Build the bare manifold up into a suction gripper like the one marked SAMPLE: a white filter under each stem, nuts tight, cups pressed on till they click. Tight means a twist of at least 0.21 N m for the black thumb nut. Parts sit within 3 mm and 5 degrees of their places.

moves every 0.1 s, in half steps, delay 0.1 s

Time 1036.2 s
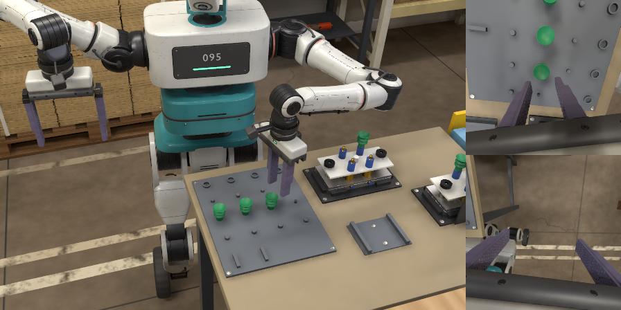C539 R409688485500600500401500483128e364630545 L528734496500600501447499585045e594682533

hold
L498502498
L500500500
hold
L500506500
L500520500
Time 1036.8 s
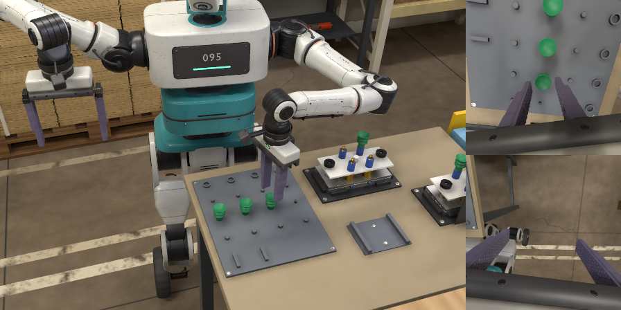C539 R409688485500600500401500483128e364630545 L525735494500600500446500584045e590683530

L502534500
L502542500
L500540500
L500528500
L500514498
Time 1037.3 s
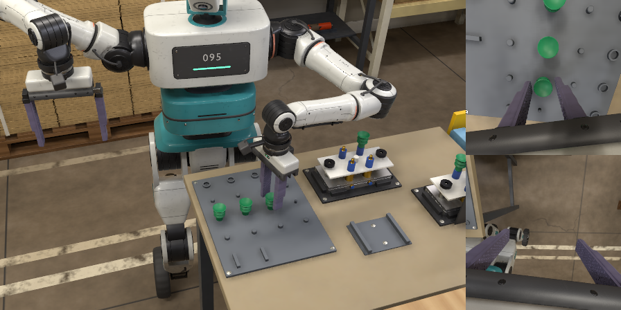C539 R409688485500600500401500483128e364630545 L525745494500600500447500585045e591687531

L500504500
hold
hold
L500500500500500500460
L500500500500500500460
L500500500500500500460
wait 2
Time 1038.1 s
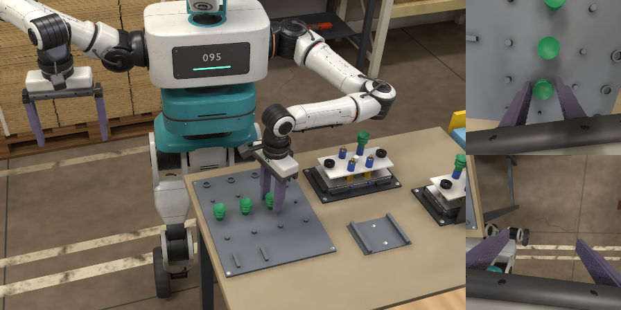C539 R409688485500600500401500483128e364630545 L525746494500600500447500584039e591688531

L500500500500500500490
L500500500500500500490
L500500500500500500490
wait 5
L500484500
L506466501500498500500
L527456509500496500500
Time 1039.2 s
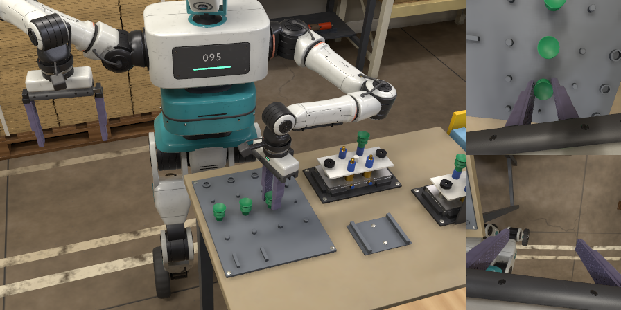C539 R409688485500600500401500483128e364630545 L526743494499600500446500584032e591687531

L551454520500494498500
L572456529500488500500
L585462535502482500500
L593464537502480500500
L595464537502482498500e556476578
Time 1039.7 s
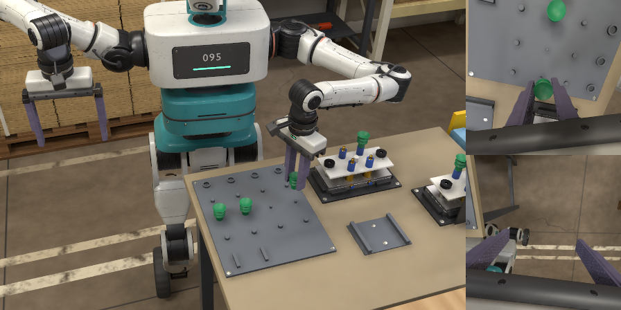C539 R409688485500600500401500483128e364630545 L543732501499600499437500578032e602682542

L597462538502482498500
L597462538500482498500
L597464538500484498500
L595464537502482498500
L595464537502482500500
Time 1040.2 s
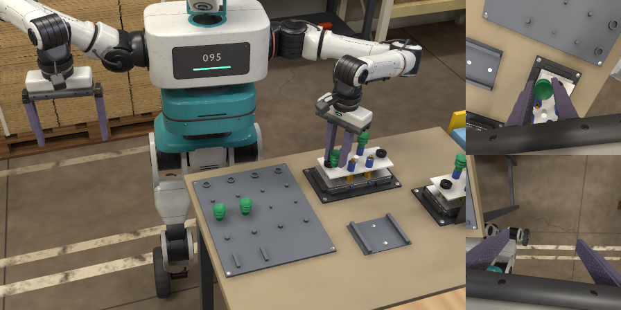C539 R409688485500600500401500483128e364630545 L569722512500600499425500566032e615677565

L593466535500482500500
L583482533500484498500
L568500528500486498500
L544518517
L521528506
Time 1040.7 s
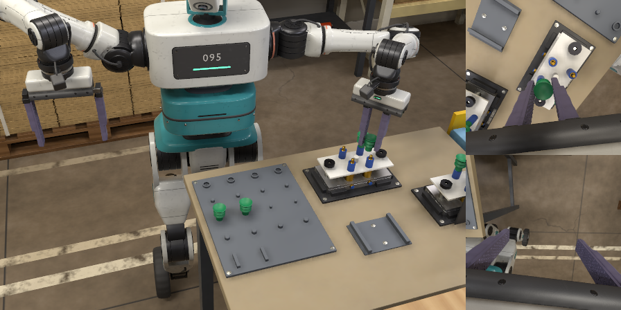C539 R409688485500600500401500483128e364630545 L591717520499600499416500554032e619675585

L508520502
L502508500
hold
hold
hold
L500504500
